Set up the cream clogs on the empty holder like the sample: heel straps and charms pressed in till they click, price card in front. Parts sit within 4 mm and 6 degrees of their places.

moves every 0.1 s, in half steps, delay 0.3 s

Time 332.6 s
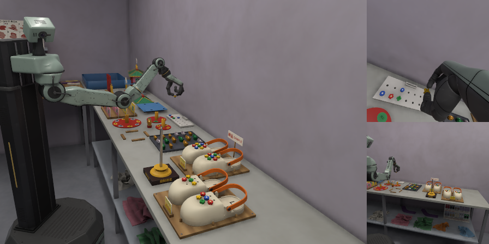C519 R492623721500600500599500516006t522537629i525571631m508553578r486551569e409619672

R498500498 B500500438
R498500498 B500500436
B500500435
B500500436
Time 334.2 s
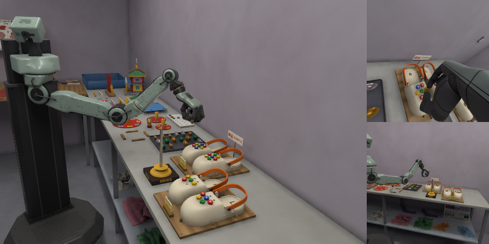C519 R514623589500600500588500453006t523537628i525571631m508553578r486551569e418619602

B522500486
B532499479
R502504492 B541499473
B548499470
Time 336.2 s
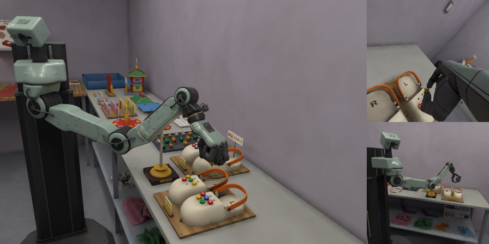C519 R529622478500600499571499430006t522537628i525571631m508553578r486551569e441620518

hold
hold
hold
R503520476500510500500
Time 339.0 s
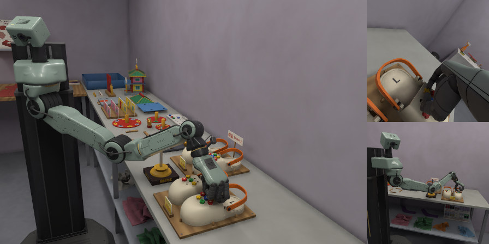C519 R532651464500600499557499418006t522537629i524571631m508554578r486551569e437628515

Rt500497500i500503500
Rt500499500i499504500m500499505r500499505
R500496500m500500507r501498507
R500474502500502500500t500499500i499504499m500500507r501498508
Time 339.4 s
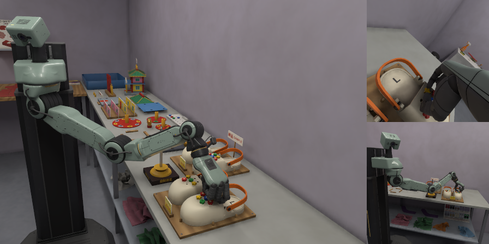C519 R532651464500600499557499418009t522535628i524573631m508554578r486551569e437629515

R498450502500504500500t500499500m500500506r500499506
R497430504500508500500
R497422505502514500500i500501500m499500503r500500502
R496422507500520500500
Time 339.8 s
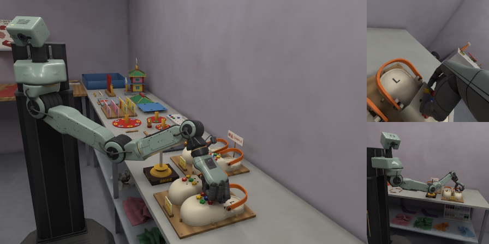C519 R532647464500600499557499418012t522534628i523578630m508553586r487548577e438625515

R494430509500522500500m500500501
R494442509500520502500
R497456505500516502500
R500478502500508500500
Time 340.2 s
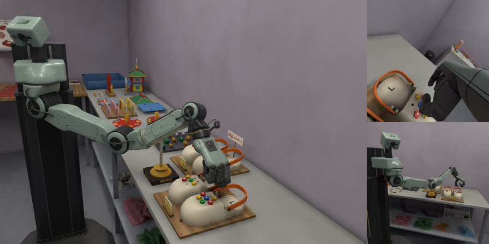C519 R531631465501600500546499411013t522534628i523579630m508553589r487548579e442613517

R500494500
hold
hold
hold
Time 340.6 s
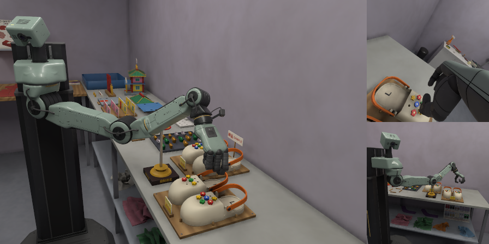C519 R530623466500600500537500407013t522534628i523579630m508553589r487548579e443608518

B494500504
B484500511
B473500520
B464499528
R498496508 B455498534
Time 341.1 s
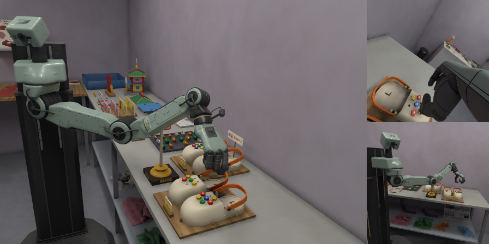C519 R530624468500600500538500407013t522534628i523579630m508553589r487548579e443608521

B449498536
B446498536
R498498500 B444498538
B444498538
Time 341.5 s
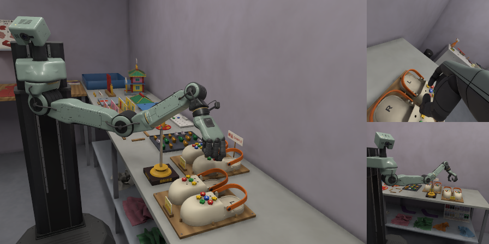C519 R530623502500600500546500411013t522534628i523579630m508553589r487548579e438608549

B447498536
B452498533
B460498527
B468499520
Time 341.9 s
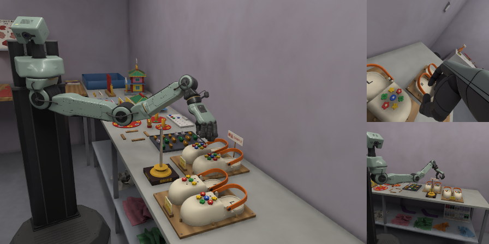C519 R525623547500600500556500417013t522534628i523579630m508553589r487548579e429608583

B478499513
R502502492 B489499507
B497499504
B501499508
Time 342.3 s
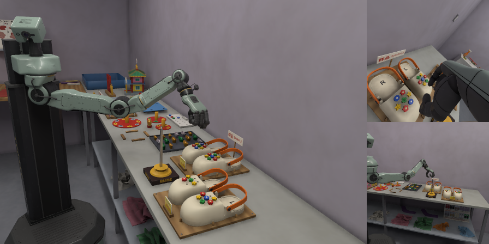C519 R519623577500600499562499422013t522534628i523579630m508553589r487548579e421608602

B501499517
B500499526
R498498508 B500499534
B500499541
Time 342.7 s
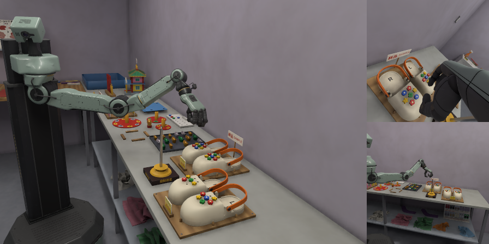C519 R519623582500600500564500423013t522534628i523579630m508553589r487548579e421608606

B500499547
B500499552
R500498502 B500499557
R500498502 B500499560
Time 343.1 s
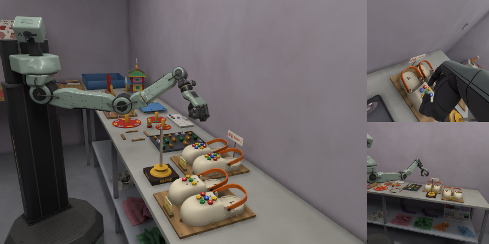C519 R522623607500600500573500431013t522534628i523579630m508553589r487548579e422608620

R500500502 B500499562
B500499564
B501499565
B501499564
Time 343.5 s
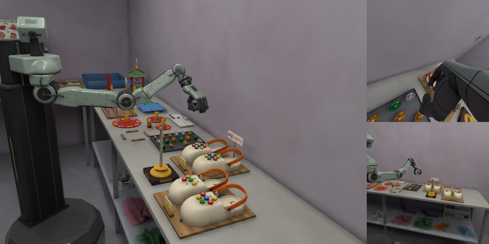C519 R521623647500600500584500445013t522534628i523579630m508553589r487548579e420607642

B500499562
B500499558
B501499554
B501499549
